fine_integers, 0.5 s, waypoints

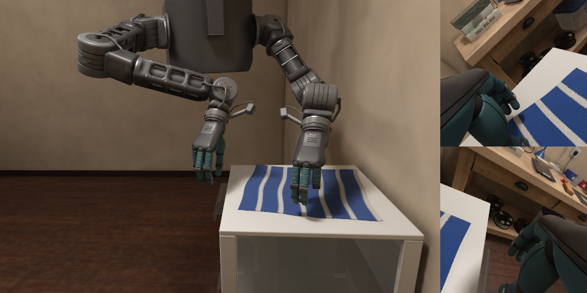R 517 -122 927, 0 1 -100, 74 -67 -1, 43, tips 15 18 124, 24 76 125, 6 76 125, -10 40 66. L 672 46 921, 0 0 -100, -79 61 0, 43, tips 15 -18 124, 24 -76 125, 7 -76 125, -10 -40 66. Base. Camera 1210 -273 1209, -93 23 -28, 25 97 -4
51680,-12201,92677,-28635,-12779,6,4312,1497,1778,12441,2353,7577,12524,638,7604,12524,-1011,4026,6602,67210,4597,92051,13849,-28186,-22,4333,1497,-1778,12442,2380,-7586,12525,651,-7637,12523,-1003,-4026,6615,0,0,0

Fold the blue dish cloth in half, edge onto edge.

51663,-12140,92668,-28626,-12783,-19,4335,1509,1751,12443,2351,7594,12526,589,7592,12528,-1010,4044,6664,67209,4653,92035,13851,-28191,-53,4330,1508,-1749,12444,2378,-7546,12543,678,-7629,12539,-984,-4026,6677,-1333,500,2239
